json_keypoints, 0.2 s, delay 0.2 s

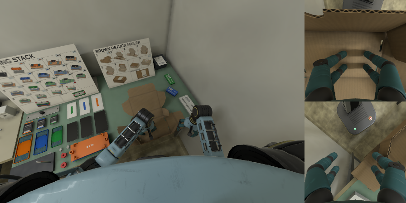R 290 -246 894, -9 11 -99, 53 85 4, 79, tips 18 -49 132, 19 47 131, -19 48 131, -19 -49 131. L 328 0 868, 0 0 -100, -23 97 0, 38, tips 19 27 131, 19 -27 131, -19 -28 131, -19 28 131. Base. Head -7 59. Camera 117 -10 1579, 51 -6 -86, -12 -99 0
{"right": {"points": [301.4, -259.2, 1012.5, 264.0, -288.4, 891.7, 317.0, -204.5, 895.8], "thumb": [18.4, -48.9, 131.5], "index": [18.6, 46.6, 131.1], "middle": [-18.6, 48.2, 131.2], "ring": [-18.6, -49.0, 131.1]}, "left": {"points": [327.6, -0.5, 987.6, 321.1, 27.9, 867.7, 334.4, -28.1, 867.6], "thumb": [18.5, 26.8, 131.2], "index": [18.6, -26.9, 130.7], "middle": [-18.6, -27.8, 131.1], "ring": [-18.6, 27.7, 131.3]}, "base": [0.0, 0.0, 0.000], "head": [-0.119, 1.030]}

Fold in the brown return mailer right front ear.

{"right": {"points": [308.7, -214.1, 1021.9, 270.2, -245.3, 900.9, 325.7, -157.5, 905.2], "thumb": [18.4, -49.1, 131.5], "index": [18.6, 50.7, 131.1], "middle": [-18.6, 48.5, 131.1], "ring": [-18.6, -49.1, 130.7]}, "left": {"points": [326.5, 1.4, 981.3, 319.7, 29.9, 861.3, 333.2, -27.0, 861.3], "thumb": [19.4, 27.7, 131.3], "index": [18.6, -27.1, 130.4], "middle": [-18.6, -27.1, 131.2], "ring": [-18.6, 25.7, 131.6]}, "base": [-0.1, 0.1, 0.000]}
